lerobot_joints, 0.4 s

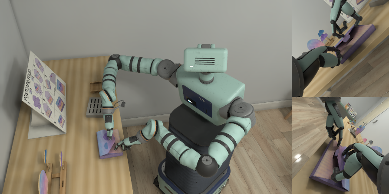R joints 63 80 -46 115 100 -54 14, 540 -207 839, 7 8 -99, 65 76 10, 29, tips 13 11 91, 13 68 91, 5 37 62. L joints 92 31 -74 106 58 -82 94, 531 -94 818, 16 -10 -98, -84 52 -18, 0, tips 27 -65 79, 24 -95 101, 4 -34 54. Torso joints 127. Base. Camera 1043 555 1911, -52 -54 -67, -73 68 3
{"right_j1.pos": 62.9, "right_j2.pos": 80.1, "right_j3.pos": -45.6, "right_j4.pos": 115.4, "right_j5.pos": 100.1, "right_j6.pos": -53.7, "right_j7.pos": 14.3, "right_grip.pos": 36, "right_thumb_x.pos": 13.2, "right_thumb_y.pos": 10.7, "right_thumb_z.pos": 90.5, "right_index_x.pos": 13.0, "right_index_y.pos": 67.9, "right_index_z.pos": 90.8, "right_middle_x.pos": 4.8, "right_middle_y.pos": 37.0, "right_middle_z.pos": 62.5, "left_j1.pos": 92.4, "left_j2.pos": 31.2, "left_j3.pos": -73.9, "left_j4.pos": 105.9, "left_j5.pos": 58.4, "left_j6.pos": -81.5, "left_j7.pos": 94.1, "left_grip.pos": 0, "left_thumb_x.pos": 27.3, "left_thumb_y.pos": -65.2, "left_thumb_z.pos": 79.4, "left_index_x.pos": 24.1, "left_index_y.pos": -94.7, "left_index_z.pos": 100.9, "left_middle_x.pos": 4.4, "left_middle_y.pos": -34.1, "left_middle_z.pos": 54.1, "t1.pos": 127.5, "forward.pos": 0.0, "left.pos": 0.0, "turn_left.pos": 0.0}

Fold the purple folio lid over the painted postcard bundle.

{"right_j1.pos": 57.5, "right_j2.pos": 79.8, "right_j3.pos": -43.1, "right_j4.pos": 113.7, "right_j5.pos": 102.6, "right_j6.pos": -46.5, "right_j7.pos": 2.9, "right_grip.pos": 36, "right_thumb_x.pos": 12.5, "right_thumb_y.pos": 10.5, "right_thumb_z.pos": 90.7, "right_index_x.pos": 13.0, "right_index_y.pos": 67.1, "right_index_z.pos": 91.7, "right_middle_x.pos": 4.8, "right_middle_y.pos": 37.0, "right_middle_z.pos": 62.4, "left_j1.pos": 92.5, "left_j2.pos": 31.1, "left_j3.pos": -74.0, "left_j4.pos": 105.6, "left_j5.pos": 58.9, "left_j6.pos": -81.4, "left_j7.pos": 93.6, "left_grip.pos": 0, "left_thumb_x.pos": 28.0, "left_thumb_y.pos": -65.9, "left_thumb_z.pos": 78.8, "left_index_x.pos": 25.0, "left_index_y.pos": -88.7, "left_index_z.pos": 103.1, "left_middle_x.pos": 4.5, "left_middle_y.pos": -33.3, "left_middle_z.pos": 54.6, "t1.pos": 127.4, "forward.pos": -0.1, "left.pos": 0.0, "turn_left.pos": 0.0}
